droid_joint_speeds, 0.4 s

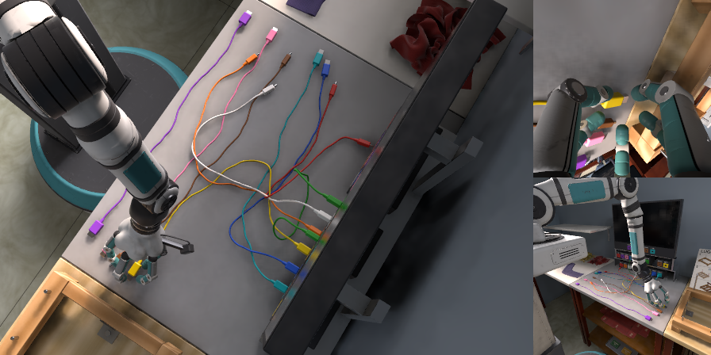R joints 23 72 100 76 -36 25, 462 -327 36, 0 -61 -79, -59 -63 49, 46, tips 0 -31 147, 30 -9 147, 18 25 147, -18 25 146, -30 -10 147. Torso joints 875. Base. Camera 748 -245 1274, -11 19 -98, 85 53 1

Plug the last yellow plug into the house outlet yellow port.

[0.03, 0.06, -0.07, -0.02, 0.01, -0.01, 0.83, 0.000, 0.026, 0.000, -0.027, 0.009, 0.000, -0.015, -0.021, 0.000, 0.014, -0.022, 0.000, 0.025, 0.009, 0.002, 0.000, 0.000, 0.000, 0.000]
